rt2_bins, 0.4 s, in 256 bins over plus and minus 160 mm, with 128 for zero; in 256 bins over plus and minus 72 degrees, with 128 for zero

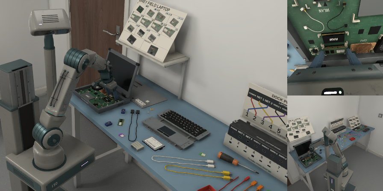R -7 546 29, 6 31 -95, -98 22 1, 67. Base. Camera 1125 -801 1013, -49 73 -48, 80 59 8

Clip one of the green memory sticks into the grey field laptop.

0 128 128 130 128 128 128 121 128 128 128
